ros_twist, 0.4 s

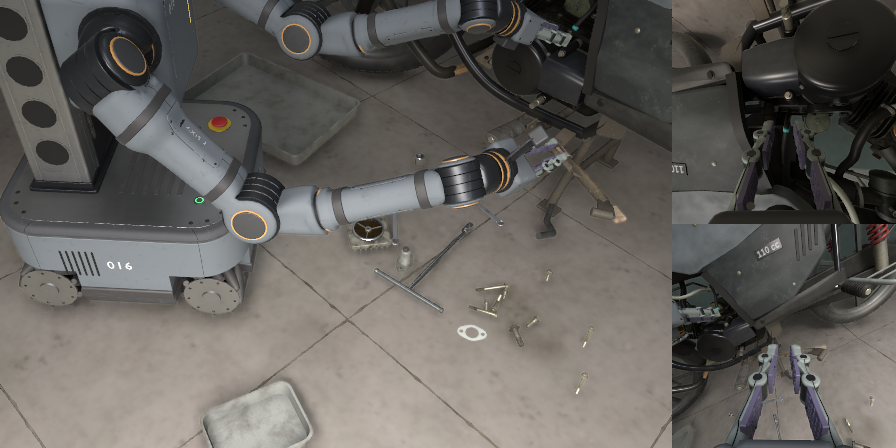R 758 -142 420, 73 63 -25, 51 -75 -42, 16. L 802 156 466, 75 47 -46, -53 85 0, 26. Camera 441 -1080 1190, -3 70 -72, 100 5 1

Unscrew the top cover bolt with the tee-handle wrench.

right_twist: {linear: {x: -0.049, y: 0.026, z: -0.110}, angular: {x: -0.22, y: 0.04, z: 0.13}}
right_gripper: {position: 0.028}
left_twist: {linear: {x: 0.000, y: 0.000, z: 0.000}, angular: {x: 0.00, y: 0.00, z: 0.00}}
left_gripper: {position: 0.025}
